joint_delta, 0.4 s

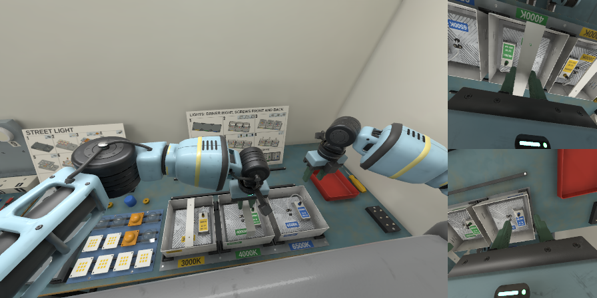R joints 69 69 -61 110 80 -93 38, 405 -388 187, 0 0 -100, 0 -100 0, 46. L joints 95 -7 -100 86 -95 80 -88, 354 -121 148, 1 0 -100, 2 100 0, 26. Torso joints 506. Base. Head -8 42. Camera 111 -11 638, 74 -10 -67, -14 -99 0

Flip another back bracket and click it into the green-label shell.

L464493469474471469491474 B500500500 E499499
